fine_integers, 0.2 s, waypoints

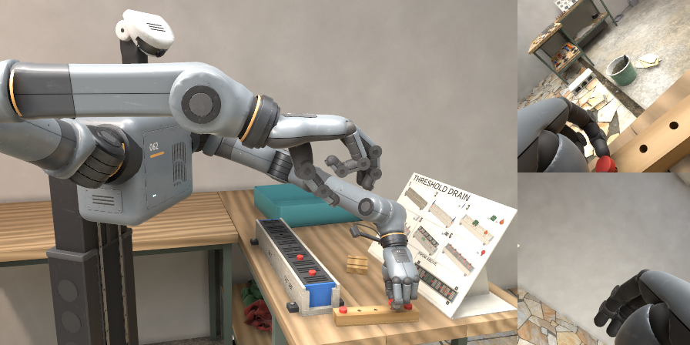R 589 -343 425, 45 22 -87, 79 37 50, 31, tips 17 23 124, 26 71 124, 6 70 124, -13 40 66. L 670 82 39, 2 -3 -100, -40 92 -3, 5, tips 17 -30 107, 25 -59 109, 6 -44 69, -13 -41 62. Base. Camera 645 -904 565, -30 93 -21, 95 31 0
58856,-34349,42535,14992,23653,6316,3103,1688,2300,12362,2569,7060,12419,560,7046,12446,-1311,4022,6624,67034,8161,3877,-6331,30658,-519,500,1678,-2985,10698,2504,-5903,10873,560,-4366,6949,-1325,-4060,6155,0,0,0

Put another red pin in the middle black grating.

58801,-34381,42568,14989,23650,6314,3175,1712,2316,12361,2515,6989,12414,560,6990,12445,-1329,4001,6604,64378,9825,9262,-4766,30951,-505,0,1827,-3375,10531,2502,-5472,10669,560,-4365,6563,-1326,-4159,5768,2,0,5
